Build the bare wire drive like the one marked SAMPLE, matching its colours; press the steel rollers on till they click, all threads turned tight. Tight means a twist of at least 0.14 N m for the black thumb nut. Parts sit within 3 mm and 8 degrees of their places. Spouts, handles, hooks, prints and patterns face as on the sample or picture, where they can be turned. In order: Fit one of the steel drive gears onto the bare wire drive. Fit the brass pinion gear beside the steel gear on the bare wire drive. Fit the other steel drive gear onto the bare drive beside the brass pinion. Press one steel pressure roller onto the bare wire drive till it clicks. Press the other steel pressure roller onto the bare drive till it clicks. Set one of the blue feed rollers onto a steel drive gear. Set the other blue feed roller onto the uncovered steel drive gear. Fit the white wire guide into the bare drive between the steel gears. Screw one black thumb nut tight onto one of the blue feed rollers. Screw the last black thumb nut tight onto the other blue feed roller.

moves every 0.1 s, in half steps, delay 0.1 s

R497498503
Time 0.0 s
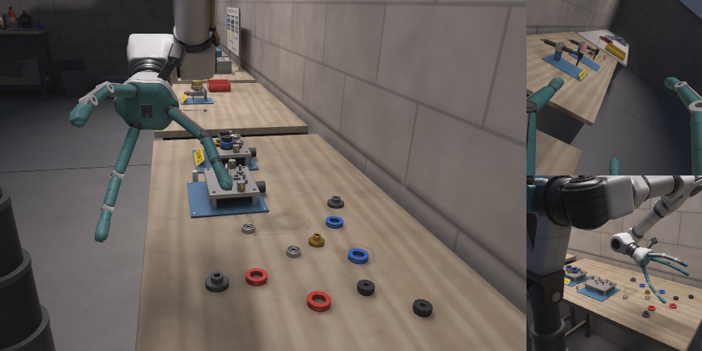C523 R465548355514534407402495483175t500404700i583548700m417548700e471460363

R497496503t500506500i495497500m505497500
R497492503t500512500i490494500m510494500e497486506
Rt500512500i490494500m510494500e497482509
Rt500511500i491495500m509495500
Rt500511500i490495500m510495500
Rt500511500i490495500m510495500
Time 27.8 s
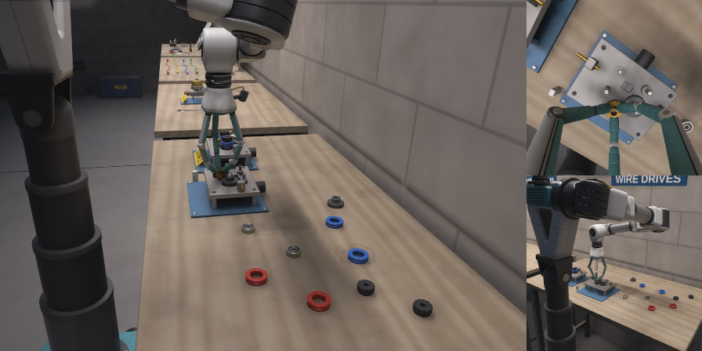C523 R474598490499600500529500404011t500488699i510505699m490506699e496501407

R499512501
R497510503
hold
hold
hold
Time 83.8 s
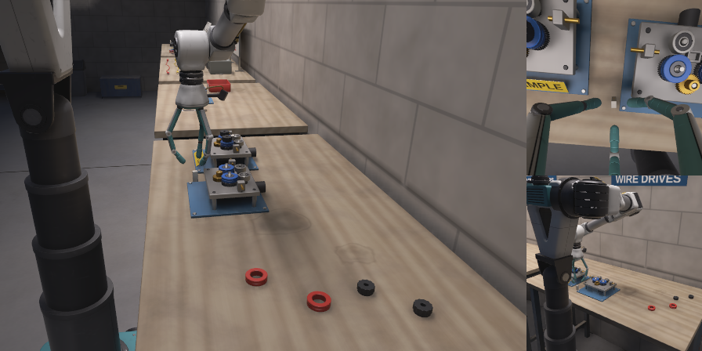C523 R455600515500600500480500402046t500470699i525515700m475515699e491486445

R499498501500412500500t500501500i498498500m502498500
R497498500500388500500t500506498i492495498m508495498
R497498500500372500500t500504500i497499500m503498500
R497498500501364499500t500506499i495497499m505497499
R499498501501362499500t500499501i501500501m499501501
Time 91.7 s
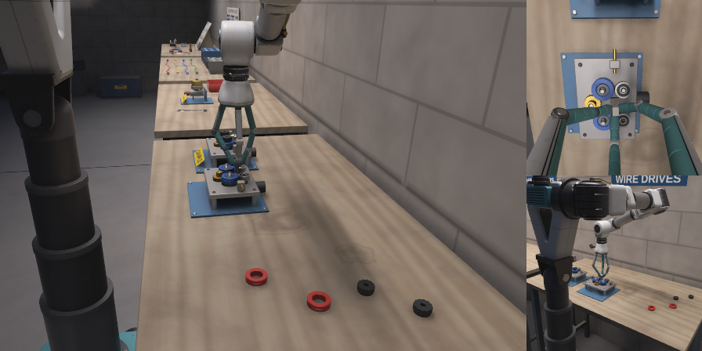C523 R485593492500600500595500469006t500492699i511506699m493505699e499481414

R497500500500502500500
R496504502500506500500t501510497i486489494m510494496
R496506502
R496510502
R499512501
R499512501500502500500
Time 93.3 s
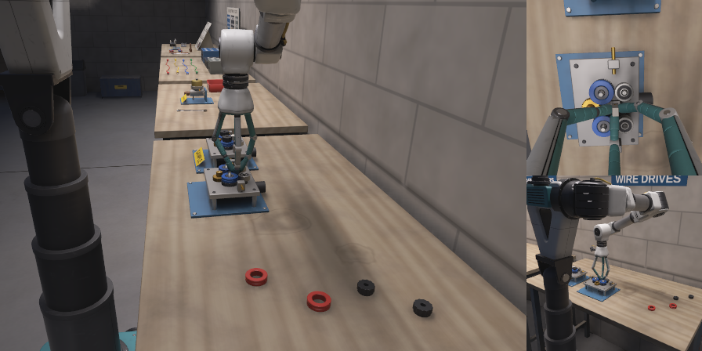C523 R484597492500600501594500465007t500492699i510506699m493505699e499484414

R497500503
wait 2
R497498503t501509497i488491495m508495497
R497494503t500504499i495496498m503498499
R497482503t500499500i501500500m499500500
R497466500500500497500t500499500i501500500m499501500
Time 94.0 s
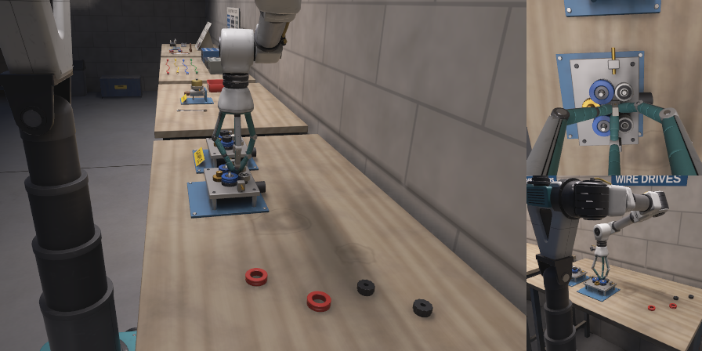C523 R484597492500600500594500465009t500491700i511507699m492505699e499484414

R501444490512500487500t500498500i501501500m499501500
R508430474523500475500t500498500i502501500m498501500
R523438443531500463500t500492500i505503500m494503500
R539454414534500458500t500492500i506503500m493504500
R551480392529500454500i503502500
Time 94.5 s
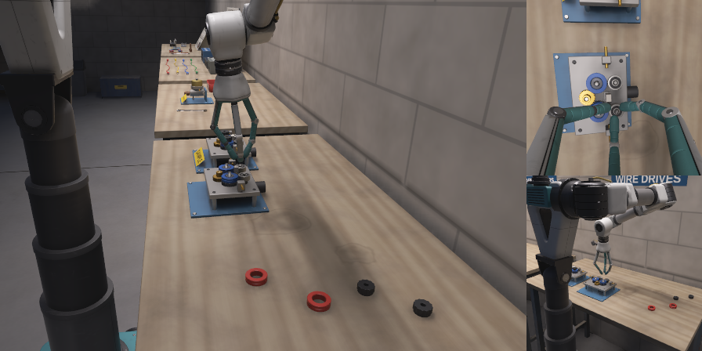C523 R488587487514598512593491465018t500485700i515509699m488507699e499475406

R559500383527502451500t500497500i501500500
R562512380521502448500
R566518382516504447500
R567518384508504450500e469534392
R568518386500506456500e465530405
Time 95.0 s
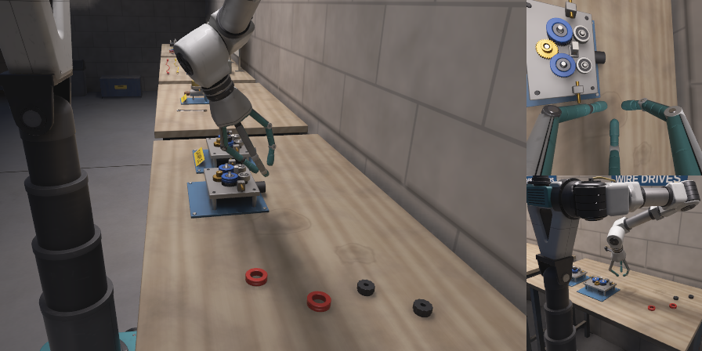C523 R504588462548583527584464460026t500480700i517510699m484510699e494476374

R572516387492506468500e457530400
R575516387484508479500e451530394
R576516383480508489500e445522400
R578516384476508499500e449508408
R579516383475508512500e453490424
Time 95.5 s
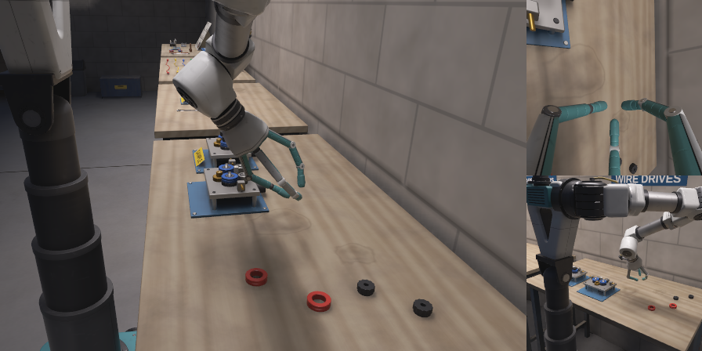C523 R520591438560578517577449461026t500480700i517510699m484510699e485480355

R581514384475506526500e458476436
R585512385477504539500e464476448
R589508386480504547500e470486456
R588512388485502551500e479500472
R587516392491502554500
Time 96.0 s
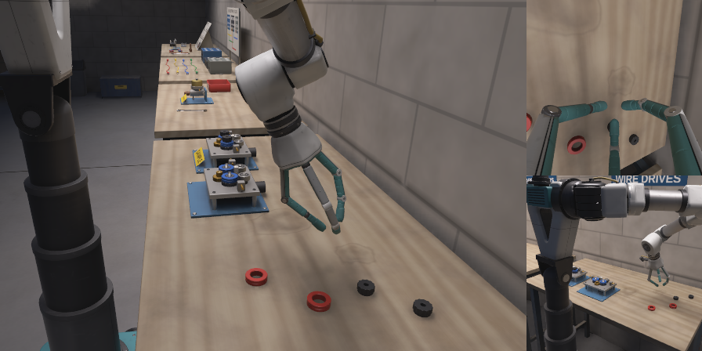C523 R534595416542591502585461465026t500480700i517510699m484510699e479477347

R577524408495500555500
R564532428499500554500
R544534456503500547500
R526532475504500537500
R511520491504498523500
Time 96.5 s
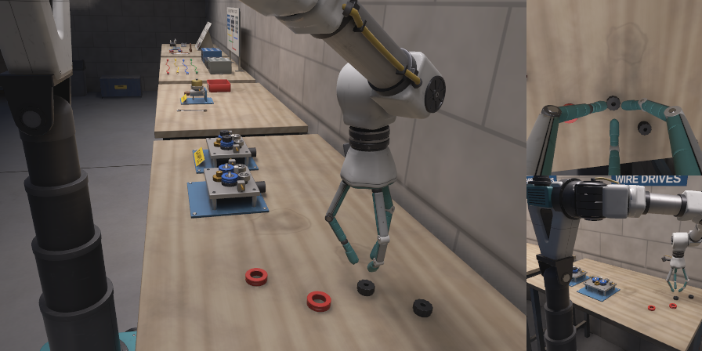C523 R546603399505600500594495465026t500480700i517510699m484510699e482484351

hold
hold
hold
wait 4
R499496501
hold
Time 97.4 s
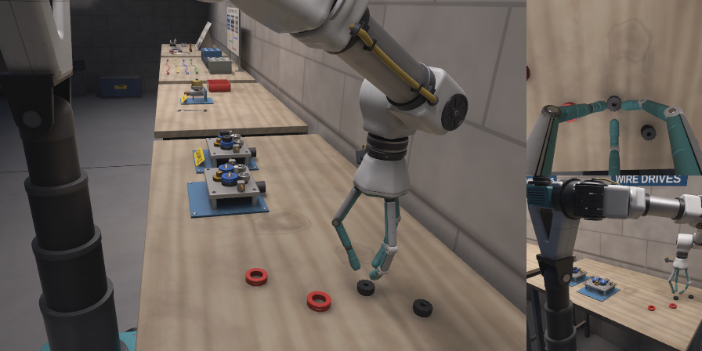C523 R546604398500600500594500466026t500480700i517510699m484510699e483486353

hold
R497506500t500494500i505503500m494503500
R496518502
R496534502
R497544503
R497542503
R497534503
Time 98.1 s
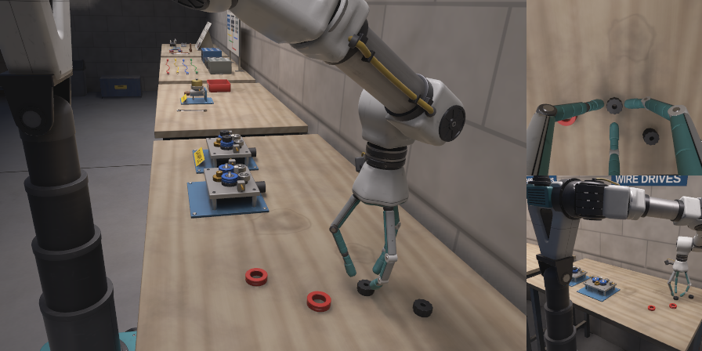C523 R546610398500600500594500466038t500474700i522513699m478513699e484490355

R499520501
hold
hold
hold
hold
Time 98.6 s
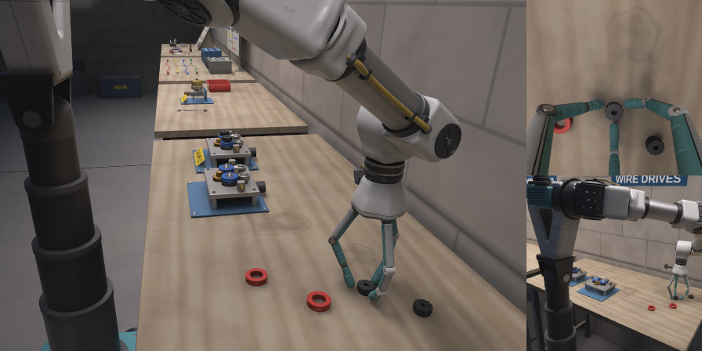C523 R546614398500600500594500466038t500474700i522513699m478513699e484492356

Rt500503500i498499500m502499500
Rt500506500i496498500m504498500
Ri496498500
Rt500506500i496498500m503498500
Rt500506500i496498500m503498500
Rt500506500i496498500m503498501
Rt500502499i498499499m501499500
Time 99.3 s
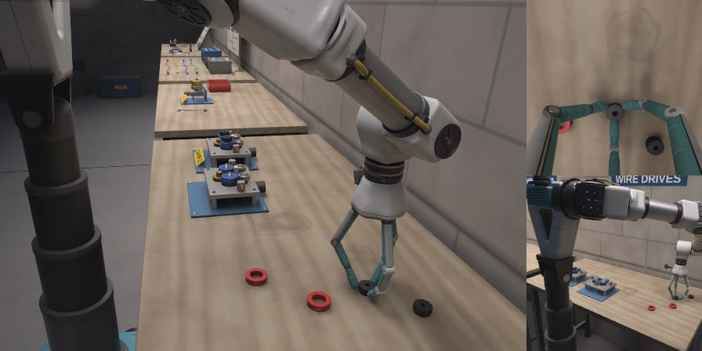C523 R546614398500600500594500466026t500482700i517510700m482511699e484492356

Rt500507497i491494497m509495497
Rt500513495i483489493m517490493
Rt500517494i479487491m521488491
R496494502
R496482502
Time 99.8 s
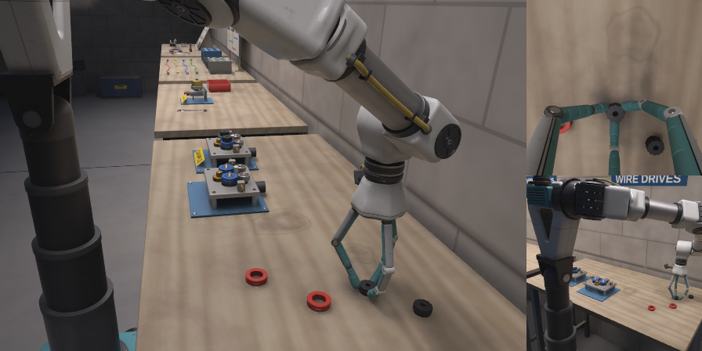C523 R546614398500600500594500466023t500484699i516510699m483510699e484492356

R496466504500498500500t500515495
R491444513500490500500
R478428529500482500500
R461424557500472500500e500454492
R442434583499462501500e507456507
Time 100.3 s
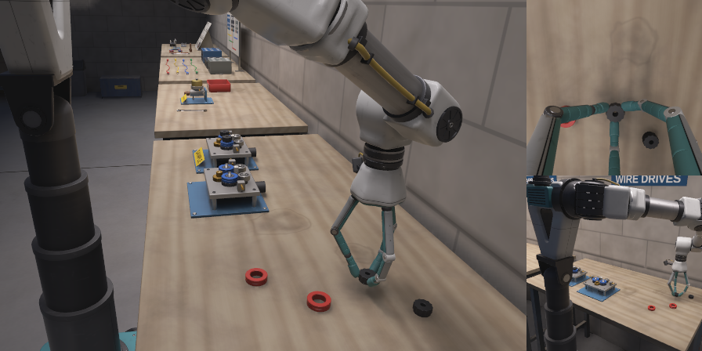C523 R545605401500600501596500472023t500485699i516510699m484510699e483486353

R429448603499456501500
R421460615499452501500
R418470618500450500500
R417474619500446500500
R417476619500444500500e526488546
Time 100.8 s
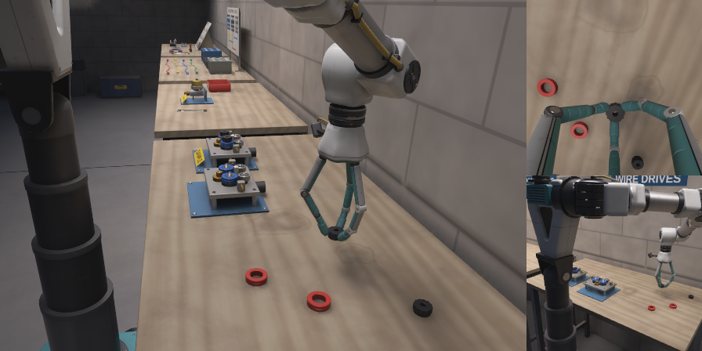C523 R531596421500600500600500502023t500485699i516510699m484510699e487480358

R417476619500442500500e529484554
R417476619500442500500e532482565
R417476619501442501500e529488568
R418476618500442503500
R415476618500440503500
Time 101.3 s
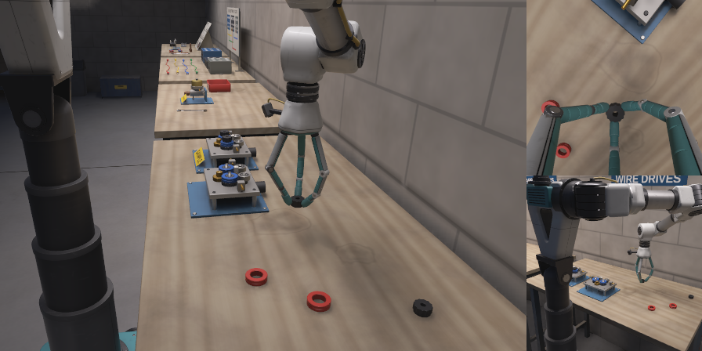C523 R515592445500600500591500541023t500485699i516510699m484510699e493477372

R417476619500440500500
R417476619500442500500
R417476619500444500500
R417476619500446500500e518496604
R417478619500446500500e514492608
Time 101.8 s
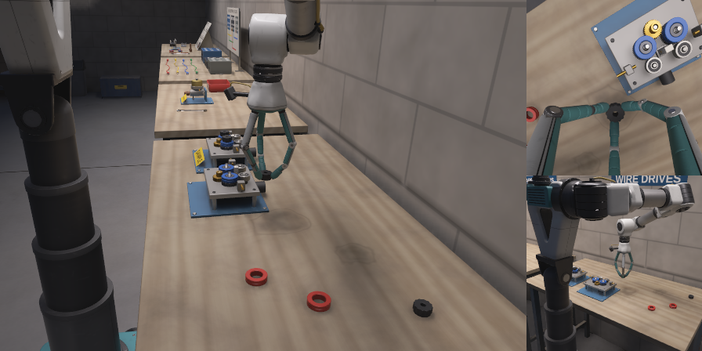C523 R499588468500600500568500574023t500485699i516510699m484510699e498476391

R418478618500448500500
R418484618501452501500
R421492612501458501500
R431512594503466500500
R447528574501474499500
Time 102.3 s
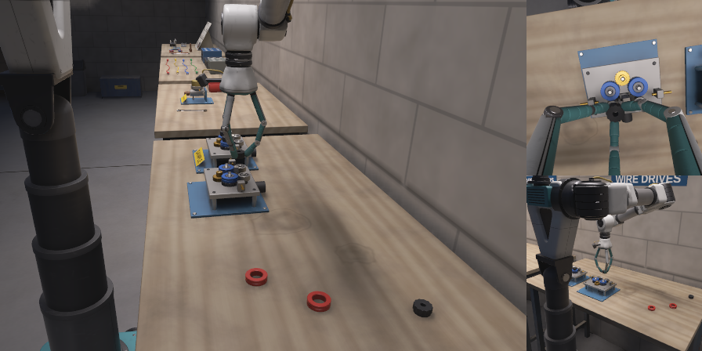C523 R483585491499600500540500592023t500485699i516510699m484510699e499476414

R466536545501484499500
R481534523
R492524509m521489492
hold
hold
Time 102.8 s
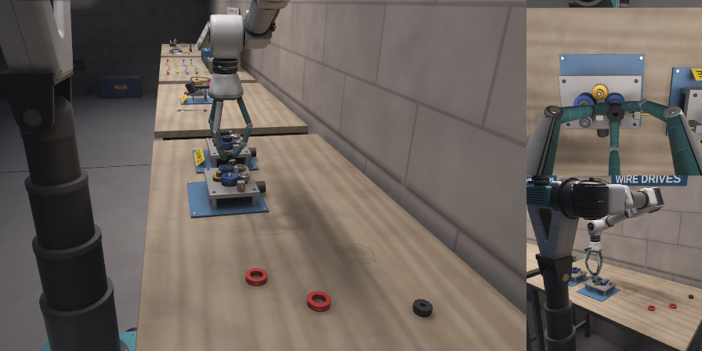C523 R478591498500600500531500595023t500485699i516510699m484510699e498480420

hold
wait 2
R497502500
R496504499
R496508499
R496510499
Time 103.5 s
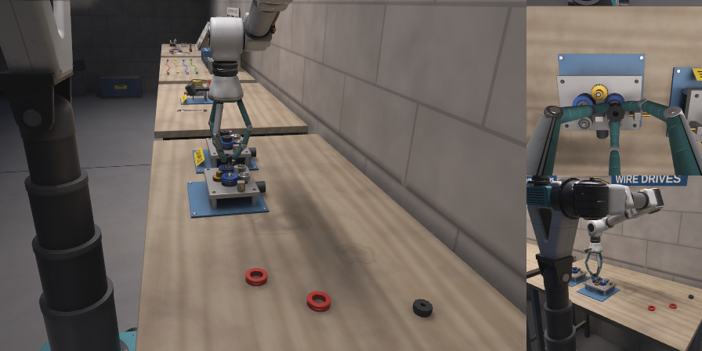C523 R478592498500600501531499595023t500485699i516510699m484510699e498481420

R497512500
R499510501
R499506501
hold
hold
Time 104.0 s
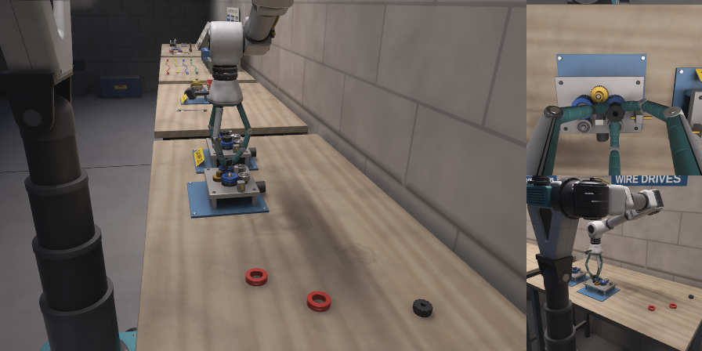C523 R478594498500600500531500595023t500485699i516510699m484510699e498483421

hold
R497500503500514500500
R497500503500536500500
R496500502500574500500
R496500502500608500500e500502500
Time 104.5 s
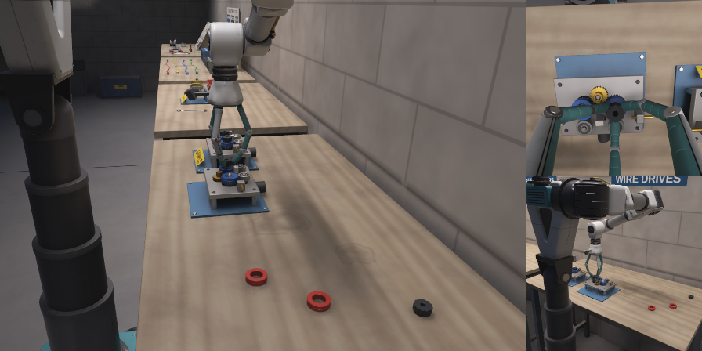C523 R478594498500600501541500591023t500484699i516509699m484510699e498483420

R497500503499634501500
R499500501499646501500t500514495i479489492m520487491
R499500501499650501500
R499500501499652499500
R497500500499652499500
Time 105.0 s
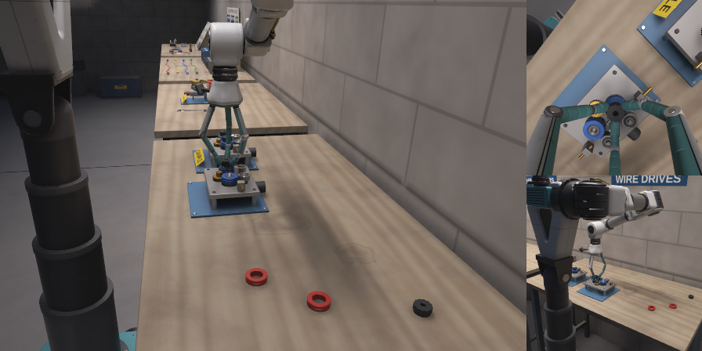C523 R478595498499600500597500523023t500484699i517509699m485510698e498484420

R497500500499652499500i478490492m518487492e500506497
R499500499500652500500
R499500499500652500500
R499500499500652500500e500506497
R497500497500652500500
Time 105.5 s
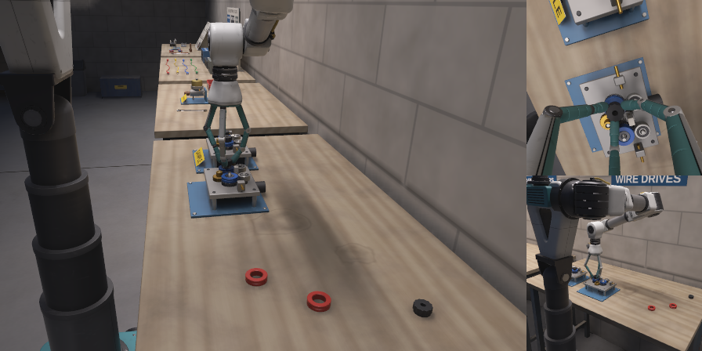C523 R478595499500600500569500428023t500483699i517508699m485509698e498485420

R497500497500652500500
R497500497499654501500i478492492m518488493
R497500497499654501500
R497500497499652501500
R496500499497652500500e500508497
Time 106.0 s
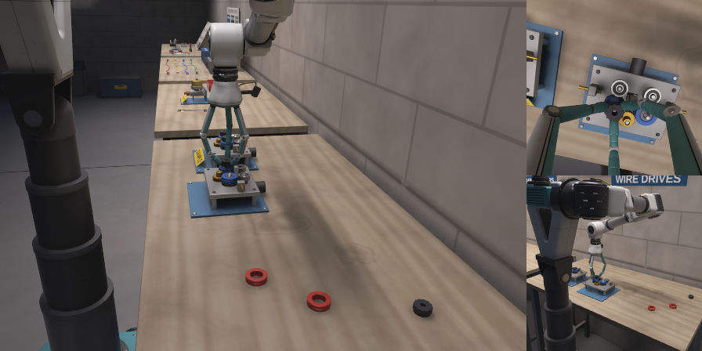C523 R478595499500600501482501402023t500483699i516508699m484508698e498487419

R494500497497652500500
R494500497497652500500
R494500497500652500500i481491493m520490492
R494500497500652500500
R494500500500652500500
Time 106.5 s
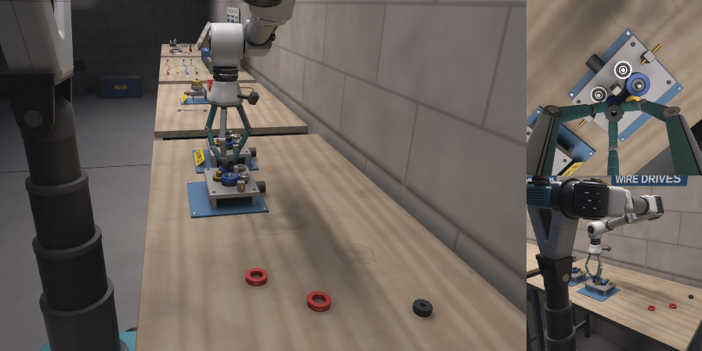C523 R478595498500600500403500476023t500483699i515509699m483508698e498489418

R494500500500652500500e498514496
R494500500499652501500
R494498500499648501500
R494500500500638500500t500516495i482489493m521490492
R494500500500600500500
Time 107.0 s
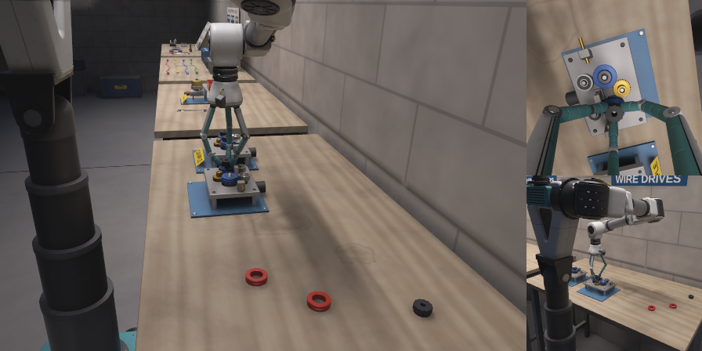C523 R478595498500600500429500571023t500483699i515509699m483508698e498492417

hold
hold
hold
hold
hold
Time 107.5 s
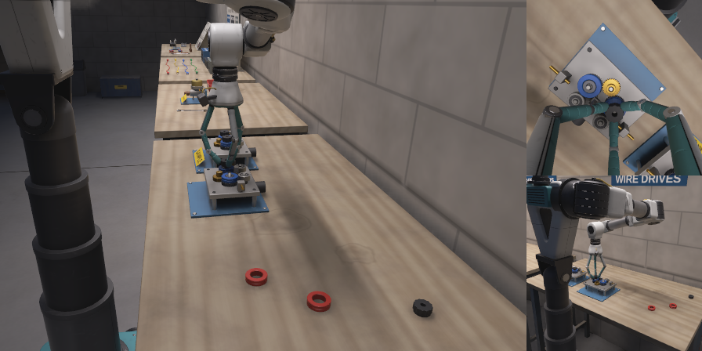C523 R478595498500600500457500590023t500484699i515509699m483509698e497493416

R496494502500484500500t500512497i486492495m516492494
R496490502500464500500t500504499i495497499m506497499
R496488502500428500500t500499500i501500500m499500500e503480503
R496490502500394500500t500499500m500501500
R496492502500372500500t500498499i502500499m500502499
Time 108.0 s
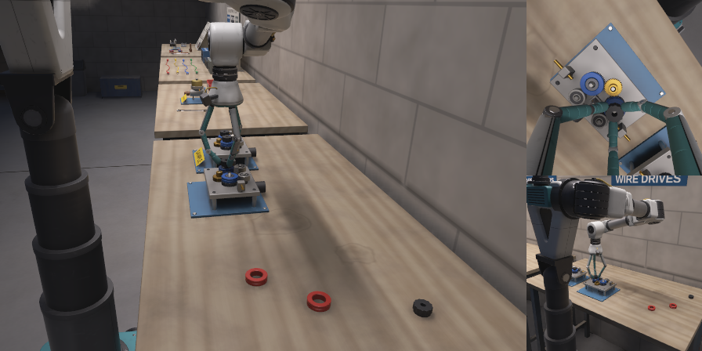C523 R478594498500600500443500582025t500482699i515510699m481508699e498493416

R499496501500360500500t500498500i502501500m499502500
R499498501500356500500i503502500m500502499
R499498501500356500500t500499500i502501500m499501500
R497498503500354500500m501500500
R497498503500354500500m501499500e502482504
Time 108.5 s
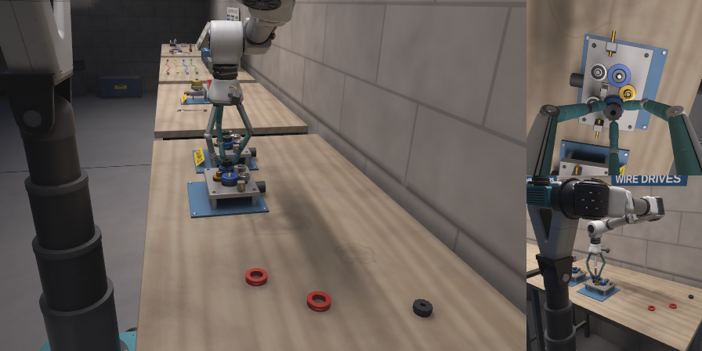C523 R478593498500600500400500494031t500479699i519511699m480511699e498489418

R499498501500354500500
R499498501500354500500t500501500
R496498502500354500500
R497500500500354500500
R497500500501356499500
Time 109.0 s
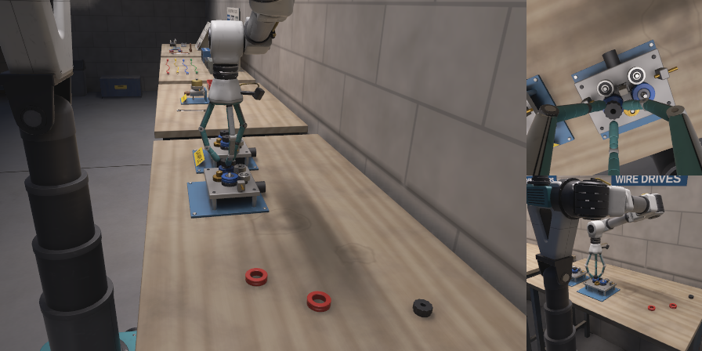C523 R478593498500600500443500418031t500478699i519511699m481510699e498487419

R497498500501356499500
R497498500500354500500t500502499
R499498501500354500500e500490503
R499498501500354500500
R499498501500354500500
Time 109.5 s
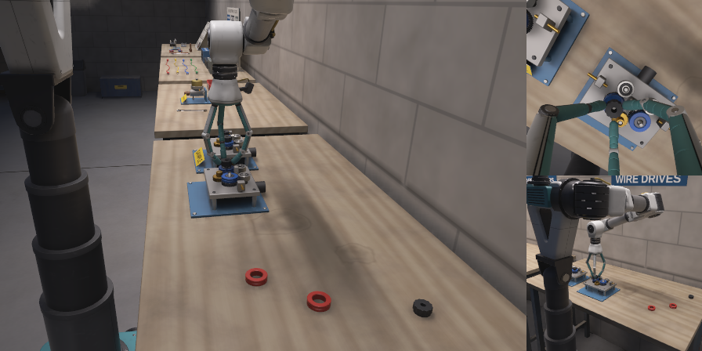C523 R478594498500600500538500407030t500479699i519511699m481510699e498485419

R499498501500354500500
R497500500500354500500
R497498503500356500500
R496498502500356500500t500500501
R497498503500354500500e500494503
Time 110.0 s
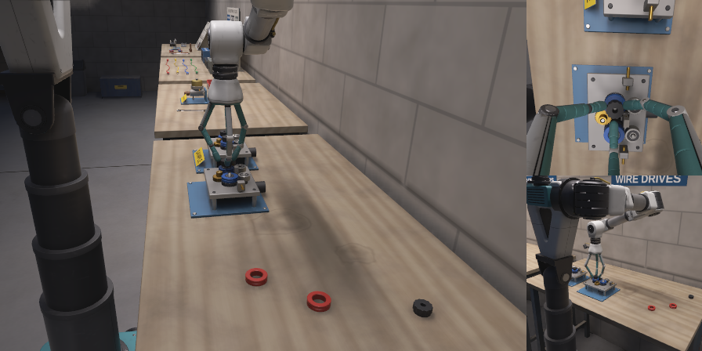C523 R478593498500600500600500491030t500480698i519512699m481510699e498484420

R496498502500354500500t500499500
R497498503500354500500
R499498501500360500500
R499502501500384500500t500499500
R499506501500414500500t500498501i501500501m500501501
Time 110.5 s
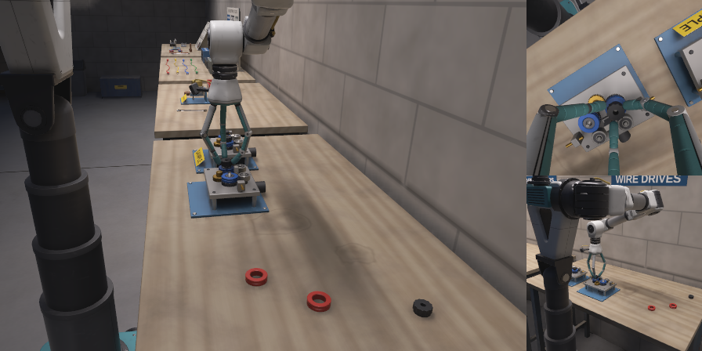C523 R478593498500600500563500578031t500479699i519511699m481510699e498483420

R499504501500448500500m499501501
hold
Rt500499500
hold
hold
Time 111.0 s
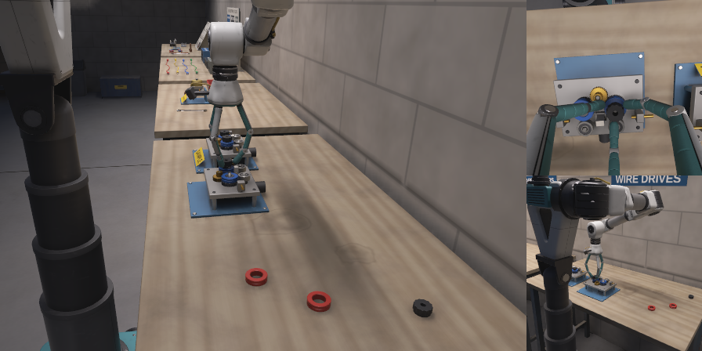C523 R478594498500600500537500593034t500477700i520512700m480511699e498483420

hold
Rt500505500i496498500m504498500
hold
Rt500505500i496498500m504498500
Rt500505500i499500500m501500500
Rt500505500i500500499
Rt500501500i498499500m502499500
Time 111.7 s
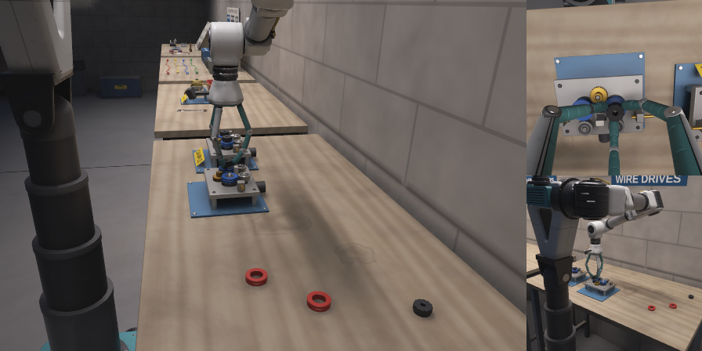C523 R478594498500600500537500593026t500483700i518511700m482511700e498483420

Rt500505498i490494497m510494497
R497500503t500511496i482489494m518490494
Rt500516494i477487491m523487491
Ri478488491m522488491
R497498500500524500500e500498500
R499498501500568500500
R499498501500610500500
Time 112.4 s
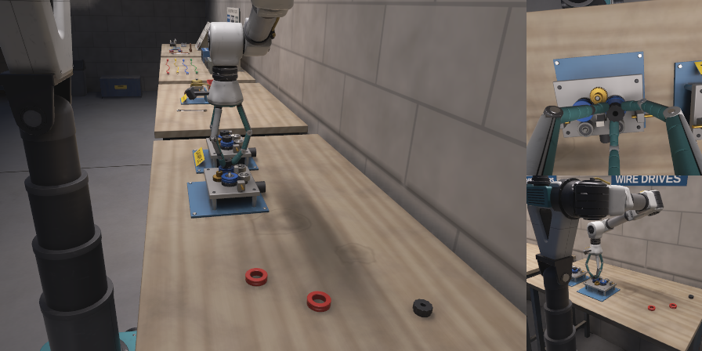C523 R478594498500600500548500588023t500485699i516509699m484510699e498483421

R497498503500636500500
R497498500499646499500
R499498501500650500500e500500500
R499498501500652500500
R499498501500652500500i476491492m518486492
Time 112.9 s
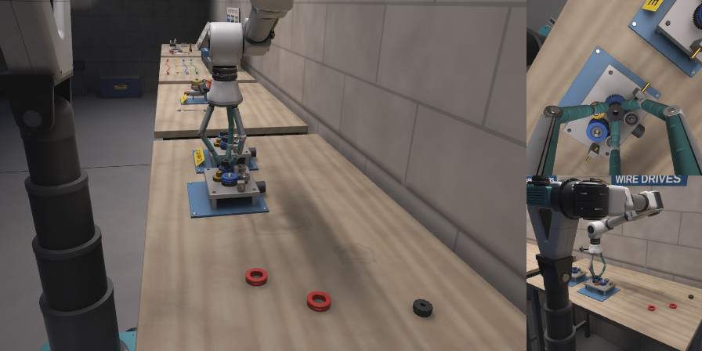C523 R478594498500600500599500511023t500484699i518508699m485510699e498484420

R497498500500652500500
R499500499500652500500
R499498499500652500500
R499498499499652501500
R499498499499654501500i476492491
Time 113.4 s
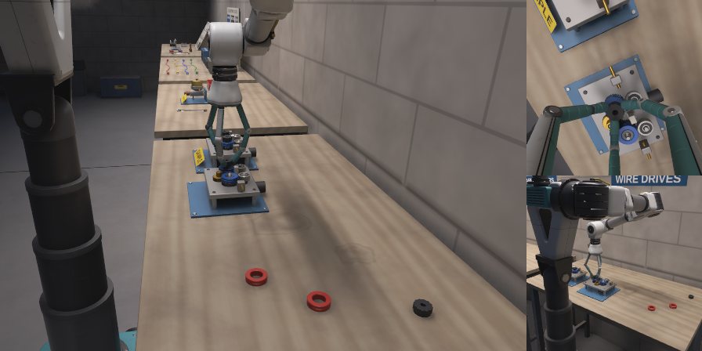C523 R478594499500600501568501426023t500484699i517508699m485509699e498485420

R497500497497654500500
R497498497499654499500e500504497
R497498497499652499500
R496498496500652500500
R496498496499652501500
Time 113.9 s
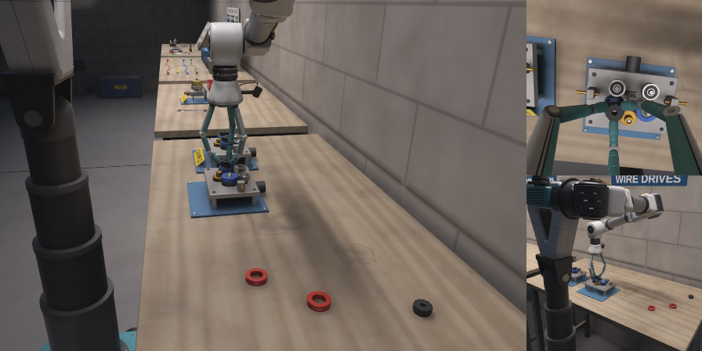C523 R478594499500600500460500408023t500483699i516508699m484508699e498487419

R494498497499652501500
R494498497499652501500i478492492
R494498497500652500500e500512492
R493498499500652500500
R493498499500652500500
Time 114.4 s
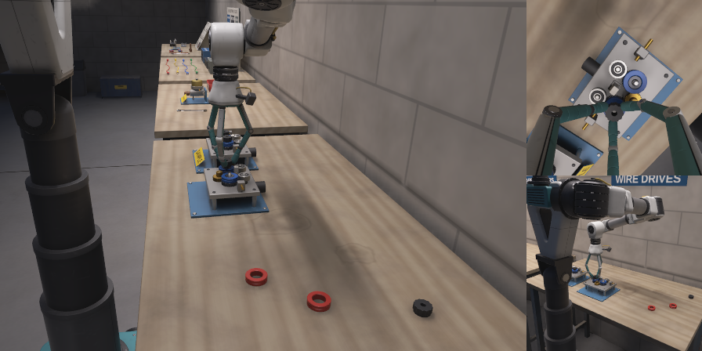C523 R478595498500600500401500488023t500483699i515509699m483507699e498490417

R494498500499652501500i480491493m522490492
R494498500499652501500e498516496
R494498500499652501500
R494498500500630500500
R494498500500592500500i480490492
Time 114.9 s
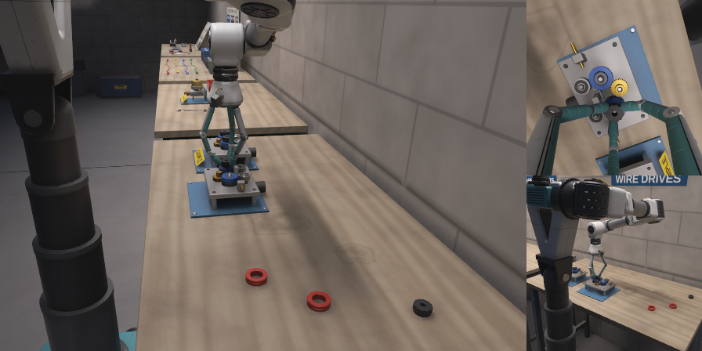C523 R478595498500600500438500578023t500484699i515509699m483508699e498493416

R494498500500552500500
R496498502
R496498502500510500500
hold
hold
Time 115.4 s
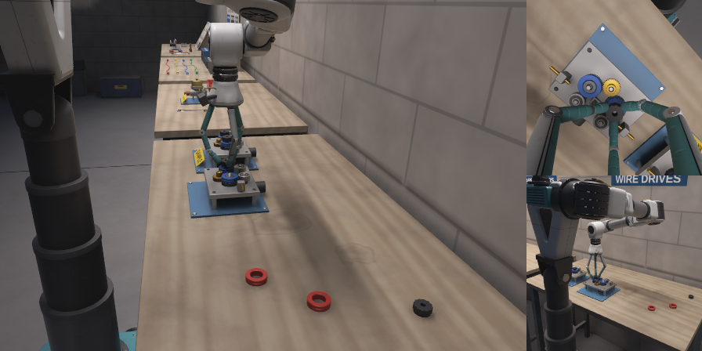C523 R478595498500600500458500591023t500484699i515510699m483509699e498494416

hold
Ri480489492m522489491
R496496502500490500500t500508498i490494497m511494497
R496490502500476500500t500501500i500500501m500500501
R496488502500446500500t500499500i501501500m499501500
R496490502500412500500t500499500i501501500
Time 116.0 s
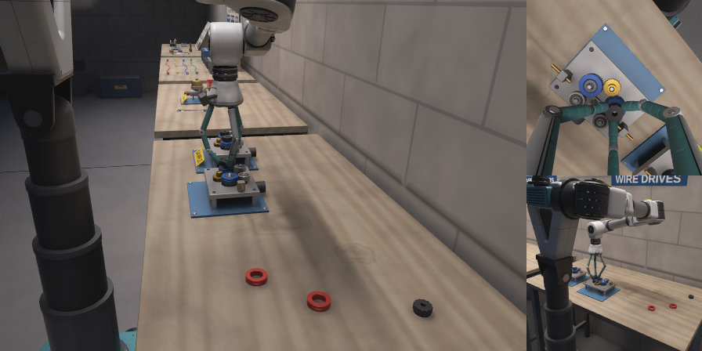C523 R478594498500600500448500585026t500483699i516511700m480509701e498493416

R497492503500382500500t500498499i502501499m500501499
R497496503500366500500t500498499i503501499m499502499e502480507
R497498503499358499500t500497500i503501500
R499498501499356499500t500498500
R499498501500354500500
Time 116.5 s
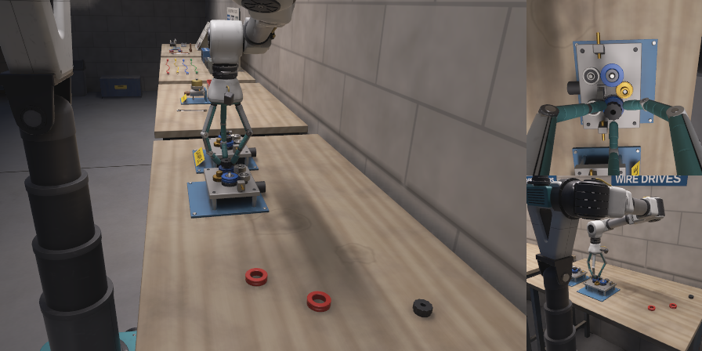C523 R478593498500600500401500514033t500479699i519512699m479511699e498490417

R499498501500354500500t500499500
R497500500500354500500m501500500
R497498500500354500500t500499501i501500500
R497498503500354500500t500499501
R497498503500354500500e501486501
